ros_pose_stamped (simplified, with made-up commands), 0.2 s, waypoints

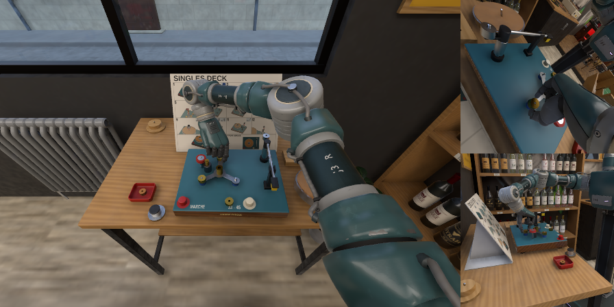R 567 -104 883, 0 0 -100, -97 -24 0, 17, tips 15 24 124, 15 68 125, 6 45 62, -10 42 56, -22 41 51. Base. Camera 133 -23 1344, 67 -18 -71, -26 -97 0
pose: {position: {x: 0.5670, y: -0.1040, z: 0.8829}, orientation: {x: 0.788, y: -0.616, z: 0.001, w: 0.000}}
gripper: {position: 0.0172}
thumb: {thumb_x: 0.0147, thumb_y: 0.0243, thumb_z: 0.1242}
index: {index_x: 0.0148, index_y: 0.0679, index_z: 0.1252}
middle: {middle_x: 0.0064, middle_y: 0.0451, middle_z: 0.0622}
ring: {ring_x: -0.0098, ring_y: 0.0424, ring_z: 0.0559}
little: {little_x: -0.0216, little_y: 0.0414, little_z: 0.0513}
base: {forward: 0.0000, left: 0.0000, turn_left: 0.000}

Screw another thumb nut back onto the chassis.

pose: {position: {x: 0.5666, y: -0.1048, z: 0.8831}, orientation: {x: 0.906, y: -0.423, z: 0.002, w: 0.004}}
gripper: {position: 0.0189}
thumb: {thumb_x: 0.0145, thumb_y: 0.0238, thumb_z: 0.1242}
index: {index_x: 0.0148, index_y: 0.0693, index_z: 0.1252}
middle: {middle_x: 0.0064, middle_y: 0.0436, middle_z: 0.0699}
ring: {ring_x: -0.0098, ring_y: 0.0403, ring_z: 0.0600}
little: {little_x: -0.0216, little_y: 0.0398, little_z: 0.0549}
base: {forward: 0.0000, left: 0.0001, turn_left: 0.000}
